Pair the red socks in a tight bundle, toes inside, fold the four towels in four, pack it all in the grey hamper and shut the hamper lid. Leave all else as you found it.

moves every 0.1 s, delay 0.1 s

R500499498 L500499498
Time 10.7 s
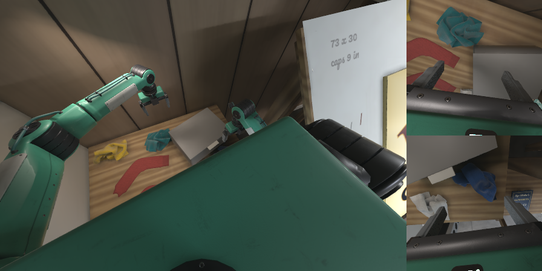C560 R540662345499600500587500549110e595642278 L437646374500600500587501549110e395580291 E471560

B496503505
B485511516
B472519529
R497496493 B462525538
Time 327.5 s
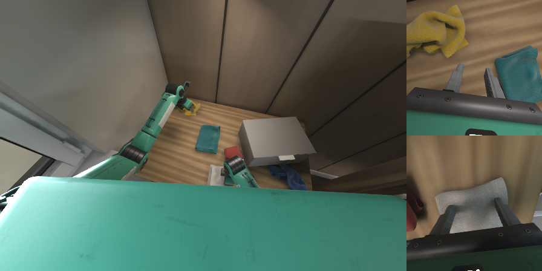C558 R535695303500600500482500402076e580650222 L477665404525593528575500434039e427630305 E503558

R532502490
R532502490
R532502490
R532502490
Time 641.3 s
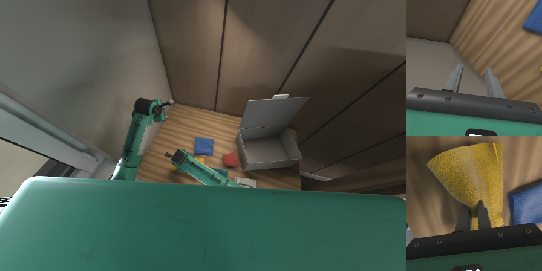C558 R473708329504598519517480596013e547647265 L445652384510582556520554418042e415645273 E503558

R504469508495501501500
R505467508496503501500
R506465508496505501500
R509462508496507501500
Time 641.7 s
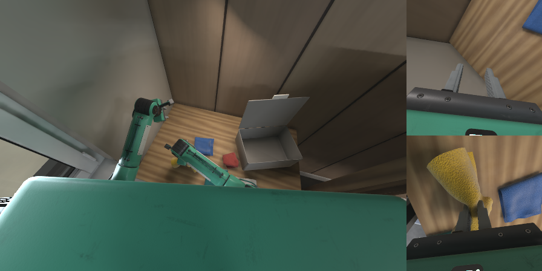C558 R474695333502599513520487597013e548646269 L445652384510582556520554418042e415645273 E503558

R512460509496508501500
R516461508496508501500
R518463509496508502500
R521466509496510502500
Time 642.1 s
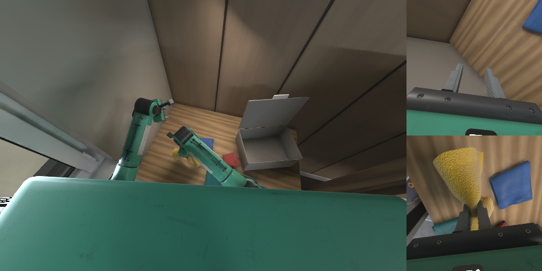C558 R479679336501600507531492595012e547645272 L445652384510582556520554418042e415645273 E503558

R524468510497512502500
R528470511497513502500
R533471511496514503500
R538473511496515503500e525495517
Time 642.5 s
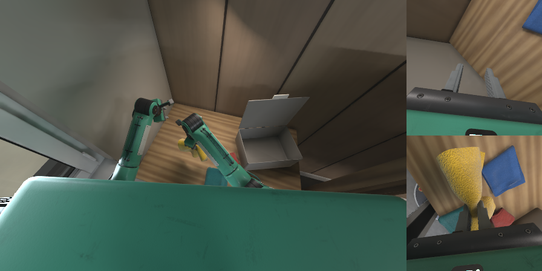C558 R489666341499600503546498589012e549644275 L445652384510582556520554418042e415645273 E503558

R541476511497515503500e550489531
R543479511497515503500e559485534
R543482510496515503500e552485525
R543484508496515504500e543489513
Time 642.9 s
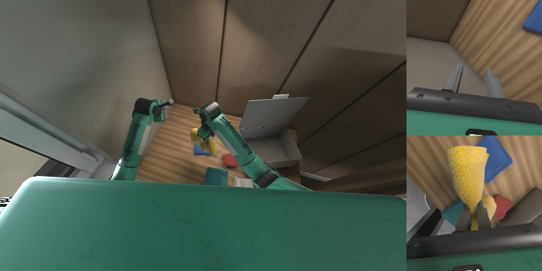C558 R506657346494600499564504577012e565641284 L444652384510582556520554418042e415645272 E503558

R543486507497516504500e539491505
R545488506498517504500e544489503
R546489505498517503500e551483504
R546491505498517504500e556479503
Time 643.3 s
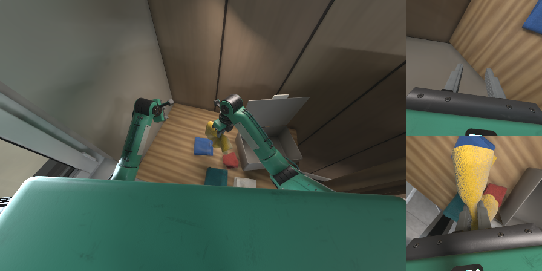C558 R524651350489599497579511560012e583636287 L444652384510582556520554418042e415645272 E503558

R545493505498516504500e556476501
R542496504497515504500e551476498
R538497503498513503500e546475496
R536499502498510503500e539478494
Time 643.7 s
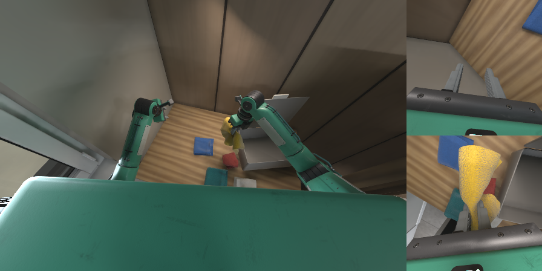C558 R541649352483599497590517541012e606627287 L444651384510582556520554418042e414645272 E503558

R535499502498508503500e529485491
R534499503498508503500e520492488
R532500502498508502500e516494487
R531500502498509502500
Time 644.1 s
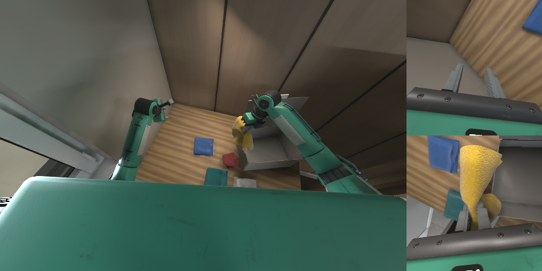C558 R556649354479598497593521529012e619621283 L444651384510582556520554418042e414645272 E503558

R530500501498509502500
R530501501498508502500
R528501500498508503500
R526501500499508503500
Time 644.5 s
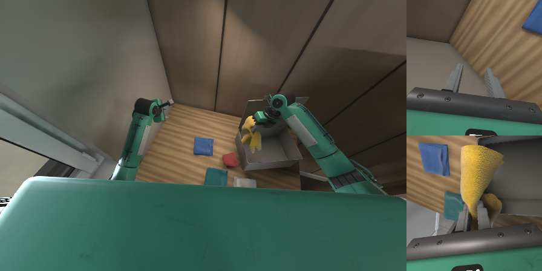C558 R568650355476597497595525518012e625618278 L444652384510582556520554418042e414645272 E503558

R522501500499508502500
R514501499499505501500
hold
hold
